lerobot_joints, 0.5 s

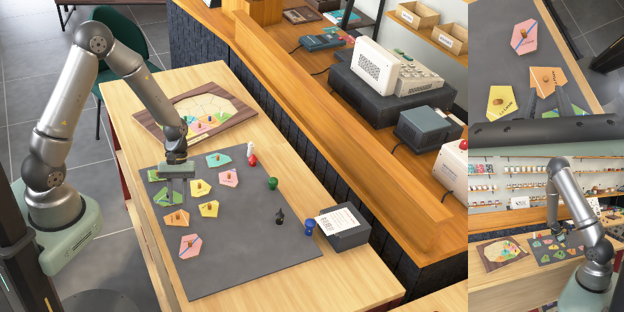R joints 10 31 -23 128 -25 41 -43, 282 -261 66, -44 -27 -86, -53 85 0, 30. Torso joints 505. Base. Camera -535 -923 1134, 66 37 -65, 50 -87 1
{"j1.pos": 10.3, "j2.pos": 30.5, "j3.pos": -23.3, "j4.pos": 127.8, "j5.pos": -25.0, "j6.pos": 40.7, "j7.pos": -42.7, "grip.pos": 28, "t1.pos": 505.4, "forward.pos": 0.0, "left.pos": 0.0, "turn_left.pos": 0.0}

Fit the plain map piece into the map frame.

{"j1.pos": 12.5, "j2.pos": 33.6, "j3.pos": -24.6, "j4.pos": 130.0, "j5.pos": -26.9, "j6.pos": 34.7, "j7.pos": -42.7, "grip.pos": 27, "t1.pos": 505.4, "forward.pos": -0.1, "left.pos": -0.1, "turn_left.pos": 0.0}
